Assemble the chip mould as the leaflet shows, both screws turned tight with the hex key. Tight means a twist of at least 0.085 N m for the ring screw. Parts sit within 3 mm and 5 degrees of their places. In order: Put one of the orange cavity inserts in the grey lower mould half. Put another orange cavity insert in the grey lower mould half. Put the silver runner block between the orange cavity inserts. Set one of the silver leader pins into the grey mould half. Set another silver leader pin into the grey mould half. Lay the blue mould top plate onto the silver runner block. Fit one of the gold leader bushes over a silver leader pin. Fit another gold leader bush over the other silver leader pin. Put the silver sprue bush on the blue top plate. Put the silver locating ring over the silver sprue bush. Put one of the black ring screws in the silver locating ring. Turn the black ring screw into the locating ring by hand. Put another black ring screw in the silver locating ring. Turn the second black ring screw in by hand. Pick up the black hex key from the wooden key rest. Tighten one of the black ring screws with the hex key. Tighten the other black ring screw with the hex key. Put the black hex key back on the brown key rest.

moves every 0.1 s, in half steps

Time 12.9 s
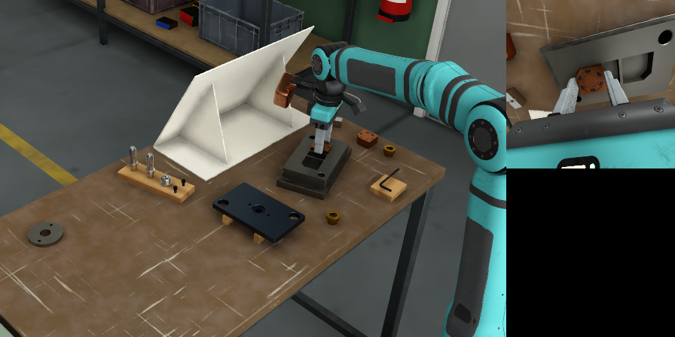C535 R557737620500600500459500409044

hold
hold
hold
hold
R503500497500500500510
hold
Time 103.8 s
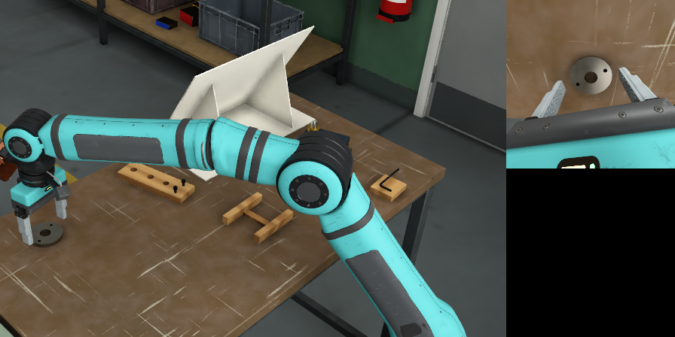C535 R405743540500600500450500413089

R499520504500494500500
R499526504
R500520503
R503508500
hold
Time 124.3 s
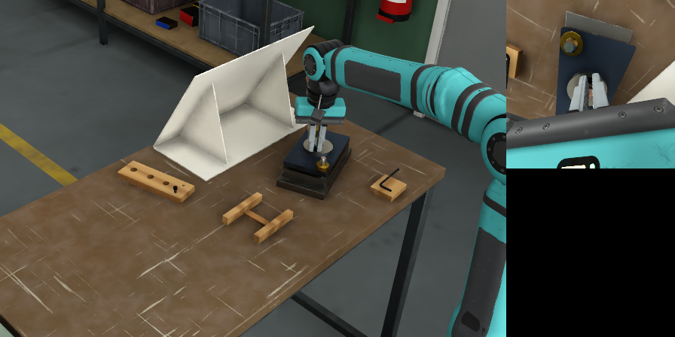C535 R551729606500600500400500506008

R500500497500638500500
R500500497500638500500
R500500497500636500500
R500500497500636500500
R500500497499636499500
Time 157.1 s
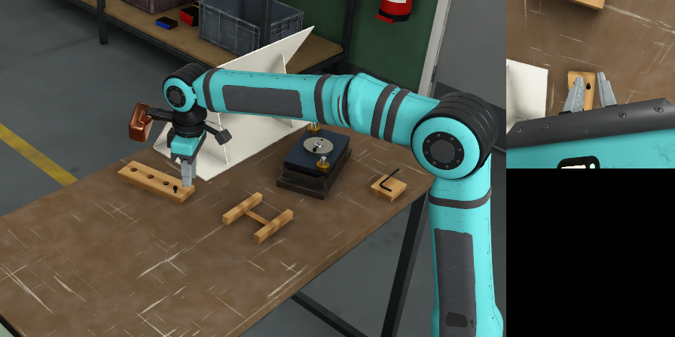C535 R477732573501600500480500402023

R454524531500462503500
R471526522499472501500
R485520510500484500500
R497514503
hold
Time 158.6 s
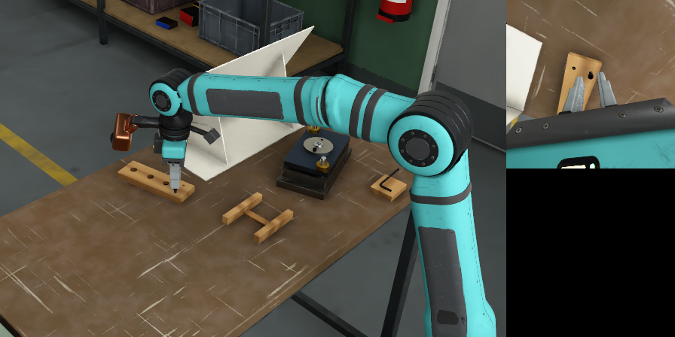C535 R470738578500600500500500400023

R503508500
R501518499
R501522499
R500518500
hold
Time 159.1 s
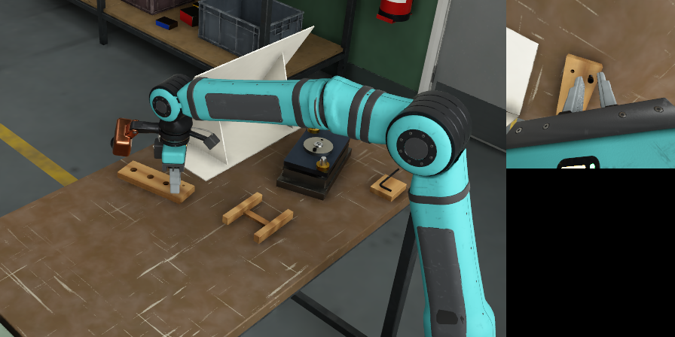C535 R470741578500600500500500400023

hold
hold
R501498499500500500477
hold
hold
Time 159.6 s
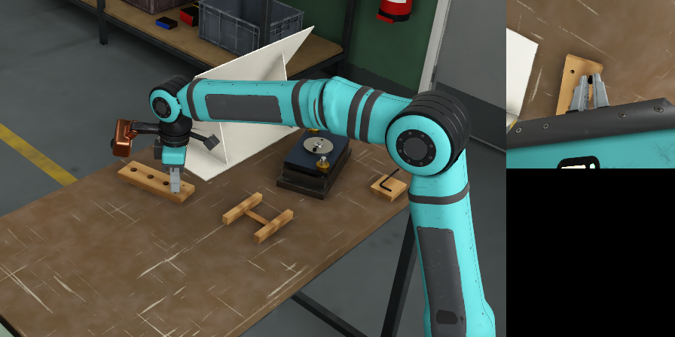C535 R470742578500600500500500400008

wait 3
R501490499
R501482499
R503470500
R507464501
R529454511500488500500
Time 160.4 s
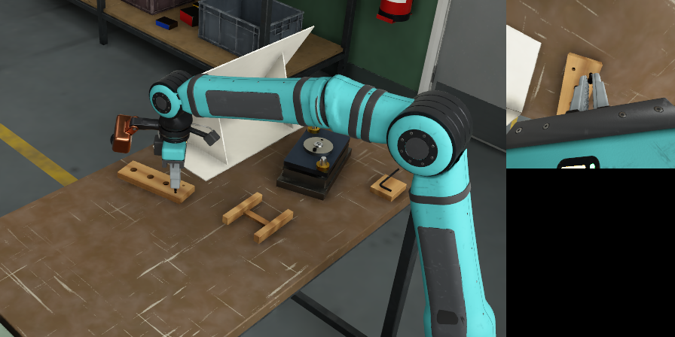C535 R470738578500600500500500400008

R556448523500476500500
R587448539500464500500
R610456550500458500500
R621466555500456500500
R627472558500454500500
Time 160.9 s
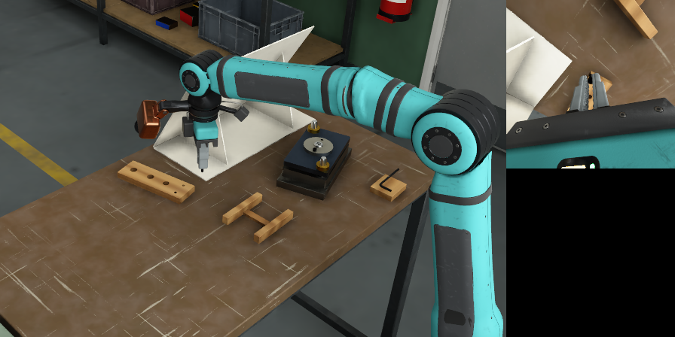C535 R487729586500600500524500403008

R629476557500454500500
R627476558501454499500
R629478557501454499500
R627476558501454499500
R629478557501454499500
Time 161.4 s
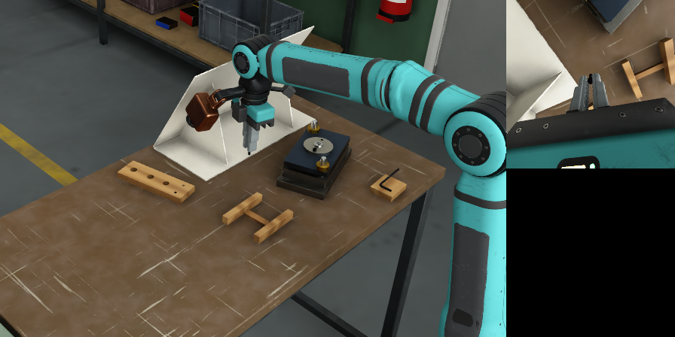C535 R514724598499600500556500417008

R627476558500454497500
R627478555500454497500
R626478557500454497500
R627482555501454499500
R623488554501456499500
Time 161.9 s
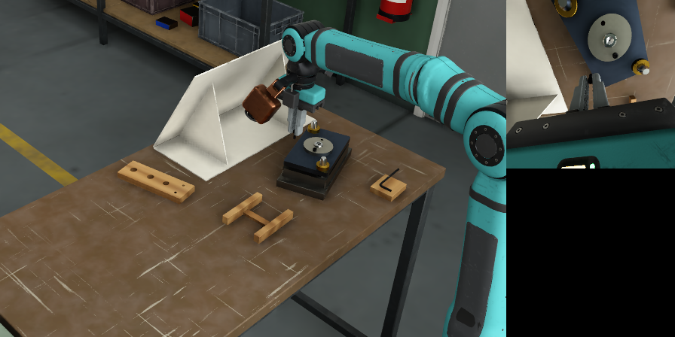C535 R541720611499600500581500441008

R603500546501464499500
R576514534501472499500
R543520519500484497500
R519518507
R506510500
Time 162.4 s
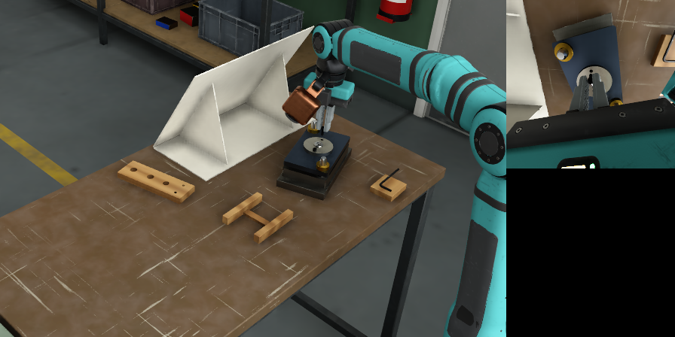C535 R556723618500600500591500458008

hold
hold
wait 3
R498496496
hold
hold
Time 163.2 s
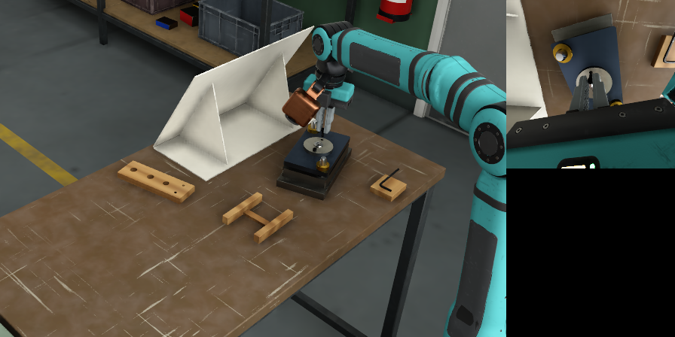C535 R556723618500600500591499458008

hold
hold
R501502499
R503506497
R503510497
R503508497
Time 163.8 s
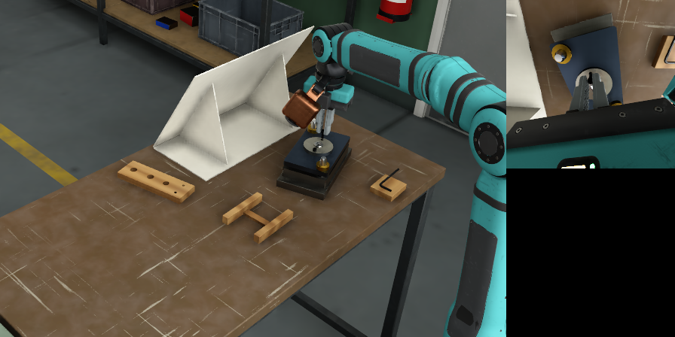C535 R556725618500600500591500458008

R500508497
R500506497
R500504497
R501502499
hold
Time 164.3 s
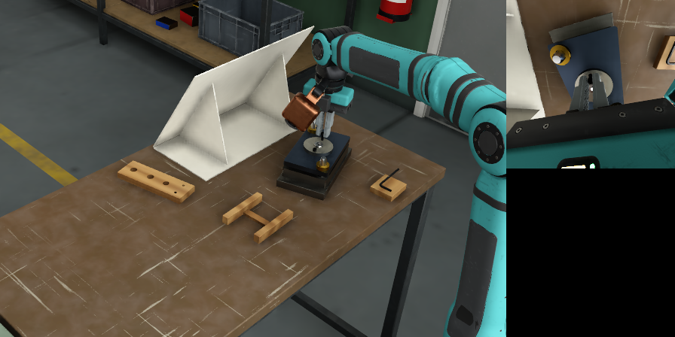C535 R556726618500600500591499458008

hold
R500498497
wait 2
R500502497
R500508497
R501510499
R501510499
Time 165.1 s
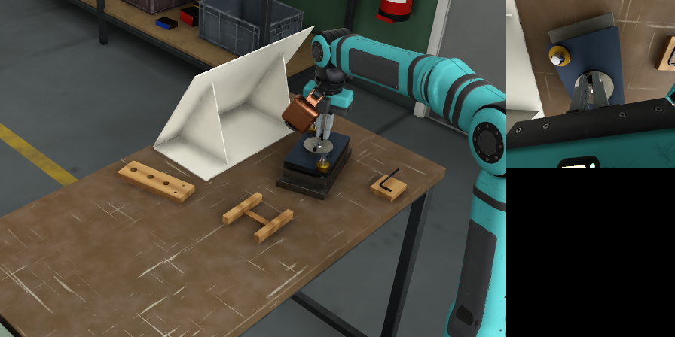C535 R556728618500600500591500458008

R501506499
R500506497
hold
R500502497
hold
hold
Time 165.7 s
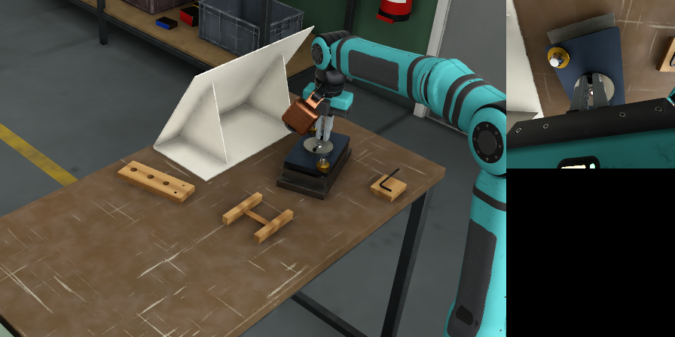C535 R556729618500600500591500458008

R500502497500544500500
R500502497500590500500
R500502497501626501500
R500502497501634501500
R500502497501636501500
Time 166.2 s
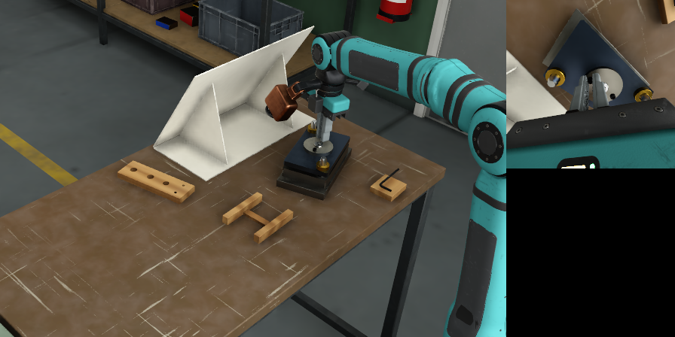C535 R556729618500600500542500409008

R500502497500636500500
R500502497500638500500
R500502497501638499500
R500502497501638499500
R500502497501638499500
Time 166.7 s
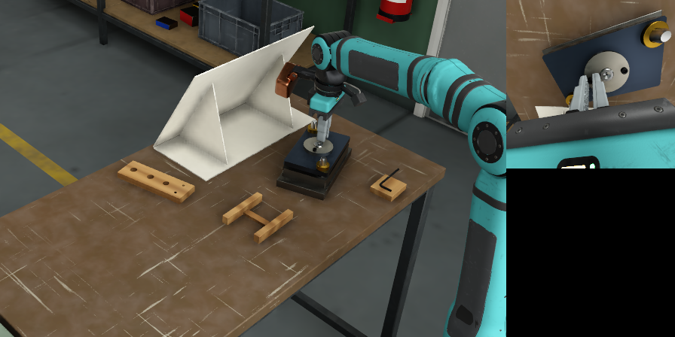C535 R556729618500600499445500417008

R500502497501636501500
R500502497503636500500
R500502497501636499500
R500502497500638500500
R500500497500638500500
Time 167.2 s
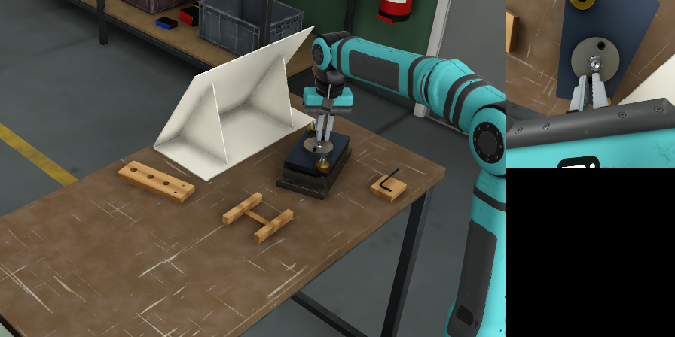C535 R556729618499600500400499502008

R500500497500638500500
R501500499499638499500
R500500497500638500500
R500500497500638500500
R500500497500636500500
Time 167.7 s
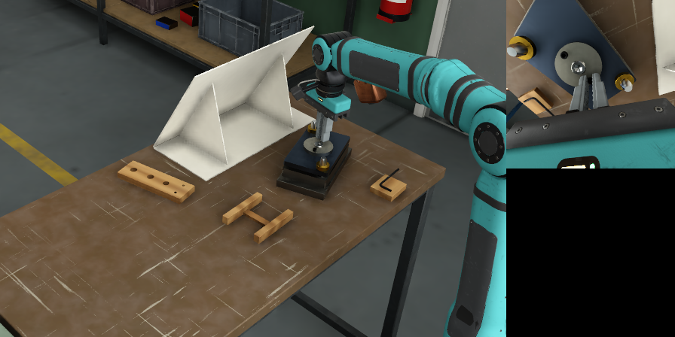C535 R556729618500600501450499586008

R500500497499636499500
R500500497499636499500
R500500497500638500500
R500500497500630500500
R500500497499592501500
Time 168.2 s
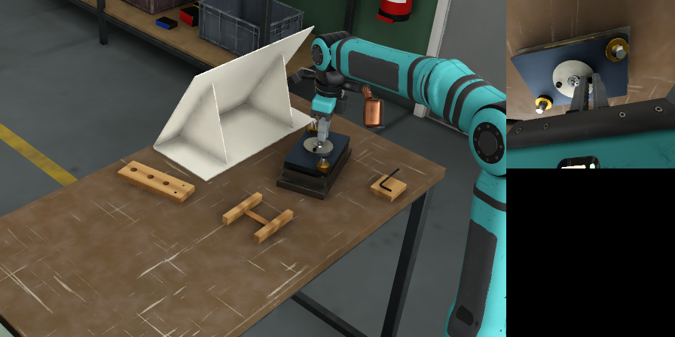C535 R556729618500600500544499590008

R500500497499548501500
hold
R500500497500504500500
hold
hold
R500498497500500500510
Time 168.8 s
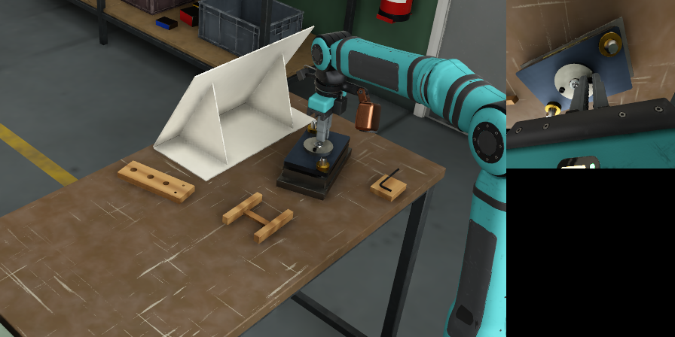C535 R556729618500600500555500583008

R501494499500492500508
R501494499500456500500
R501494496500412500500
R501496496500380500500
R500496497500368500500
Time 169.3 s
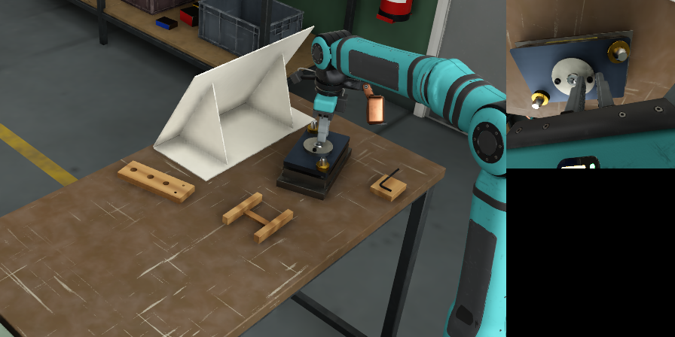C535 R556729618500600500518500598018

R500498497500366500500
R500498497500364500500
R500498497501364501500
R500496497501364501500
R500496497501366501500
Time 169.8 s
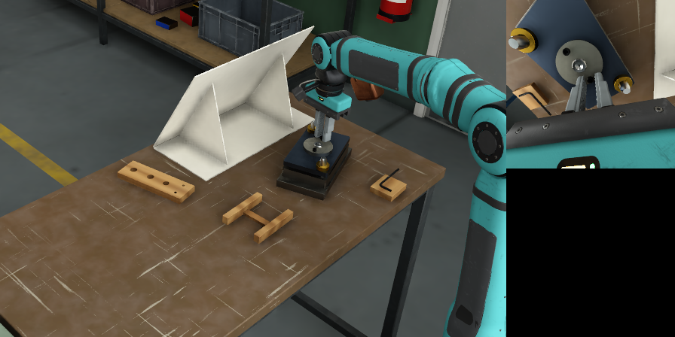C535 R556729618500600500427500568016

R501496499500366500500
R501498499500366500500
R501498499500364500500
R501498496501364501500
R501496496501364501500
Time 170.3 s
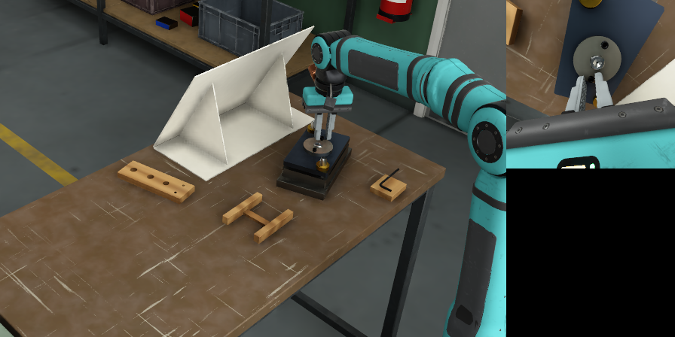C535 R556729618500600500403500474016

R500496497501366501500
R501496499500366500500
R501498499500366500500
R500498497500364500500
R500498497499364501500
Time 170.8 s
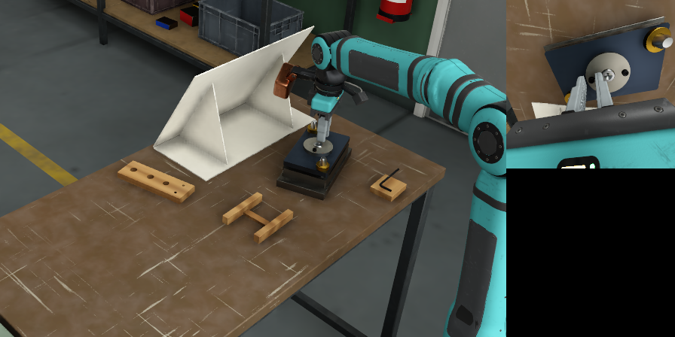C535 R556729618500600500470500405016

R500498497499366501500
R501498499500366500500
R501496499500366500500
R500496497500364500500
R500496497499364499500
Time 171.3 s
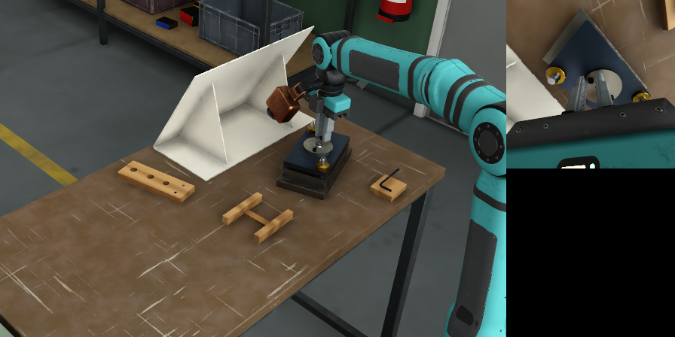C535 R556729618500600500565500424016

R500498497499364499500
R500498497500372500500
R501500499500410500500
R501502499500454500500
hold
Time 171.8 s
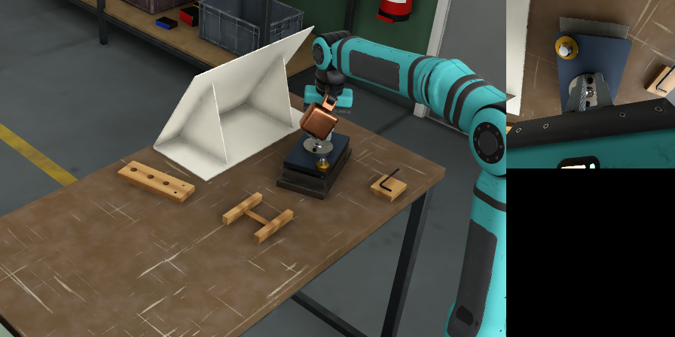C535 R556729618500600500600500493016

R500500497
hold
R500496497500500500484
hold
hold
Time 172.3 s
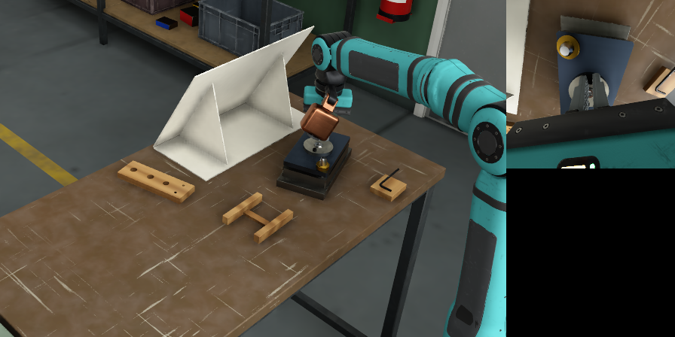C535 R556729618500600500600500494008

hold
R501498499500524500500
R501498499500568500500
R501498499500608500500
R500498497500628500500
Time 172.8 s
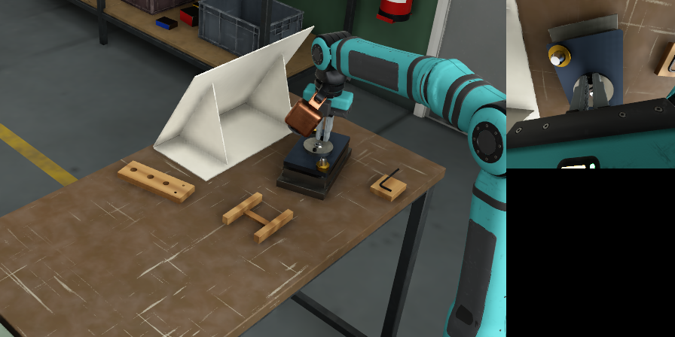C535 R556729618500600499589500455008

R500498497500634500500
R500496497501636499500
R500496497503636500500
R501496499503634500500
R501496499501634501500
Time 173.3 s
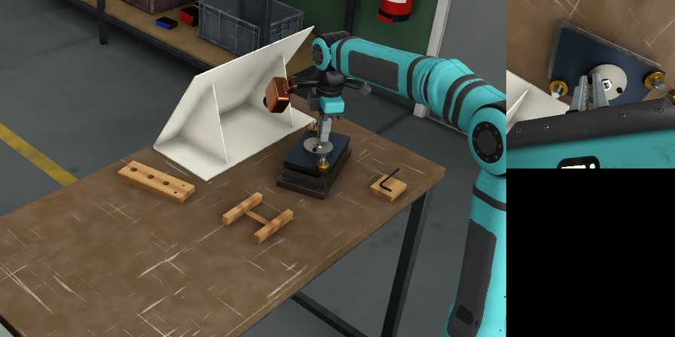C535 R557729618500600499510499400008

R500496500501634501500
R500496500503636500500
R500496500501636499500
R500496500501636499500
R500496500501634499500
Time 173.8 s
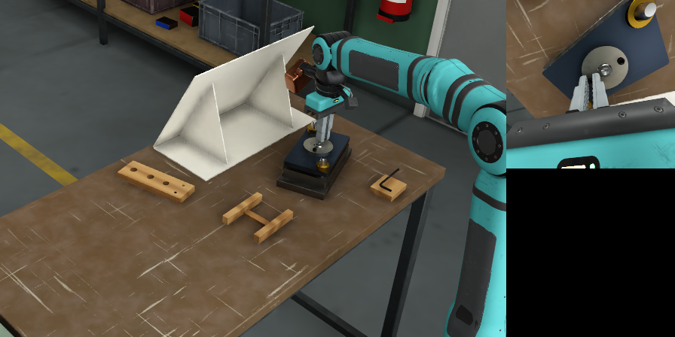C535 R556729618500600499421499439008

R500496500501634499500
R500498500504636498500
R501498499503636497500
R501498499503636497500
R503498500501636499500
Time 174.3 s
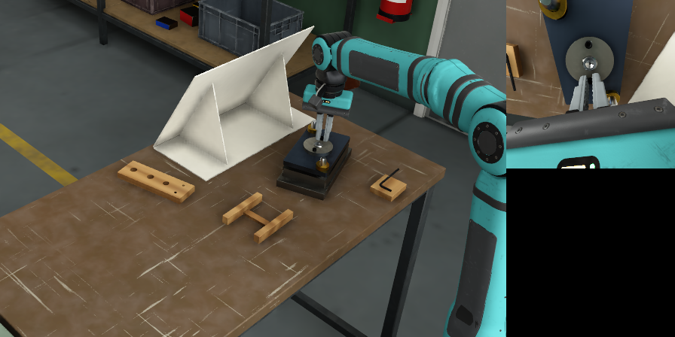C535 R556729618499600500406500534008

R503498500501634499500
R503498500501634499500
R503498500499634499500
R503498500499636499500
R503498500499636499500
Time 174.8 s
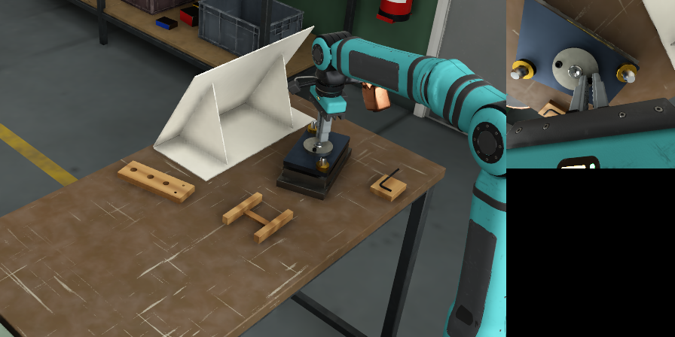C535 R556729618499600500479500598008

R504498498500636497500
R501498499501636499500
R501498499501610499500
R501498499500568500500
hold
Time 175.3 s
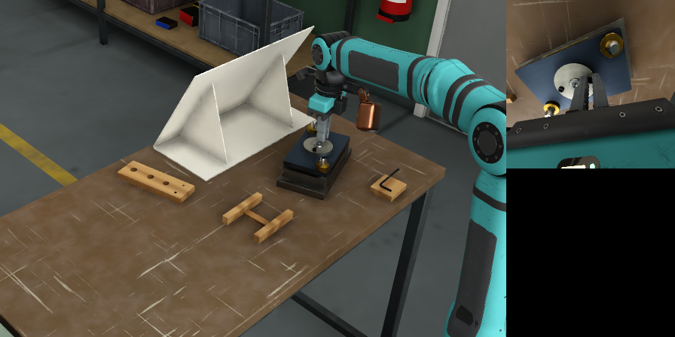C535 R556729618500600500555500584008

hold
hold
hold
R501496499500498500510
R501494499500492500508
R500494497500454500500
